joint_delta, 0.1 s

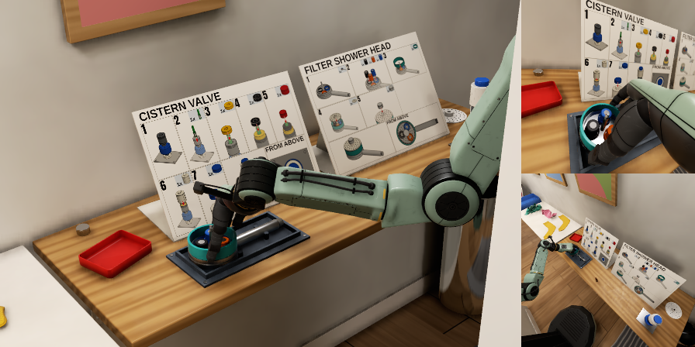R joints -37 19 80 -39 -76 94, 654 281 57, 31 21 -93, 67 -74 5, 72, tips 20 -7 148, 19 115 149, 8 54 76, -13 52 67. Torso joints 718. Base. Camera -368 1170 908, 62 -63 -46, -73 -69 -4

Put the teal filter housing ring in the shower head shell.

R500501510501492493502t500498500i500502500m500500500r500499501
